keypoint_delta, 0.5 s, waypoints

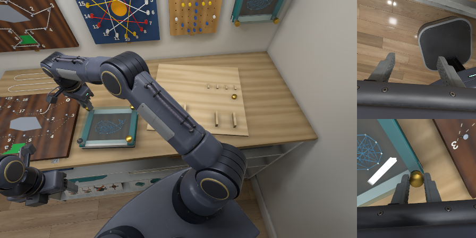R -397 614 445, -1 100 -1, -93 -1 37, 24. L -360 569 88, 0 100 0, 96 0 27, 72. Base. Head -36 58. Camera 690, 0 85 53, 100 0 0

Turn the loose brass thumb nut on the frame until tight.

R500501500461499497539500505 L500500500 E500500
